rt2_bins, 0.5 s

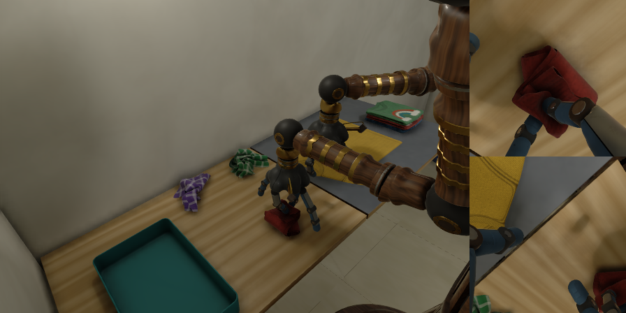R 466 -118 125, 1 0 -100, -4 100 0, 89, tips 0 -54 179, 146 0 158, 0 54 179, -144 0 160. L 450 80 61, 0 0 -100, -6 100 0, 2, tips 0 4 178, 115 0 177, 0 -18 177, -115 0 177. Base. Camera -43 625 778, 67 -48 -57, -63 -78 -8

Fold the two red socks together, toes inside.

0 128 128 128 128 128 128 139 128 128 128 128 128 128 128 128 128 128 128 128 128 123 113 128 128 128 255 128 128 128 128 128 128 128 128 128 128 128 128 128 128 128
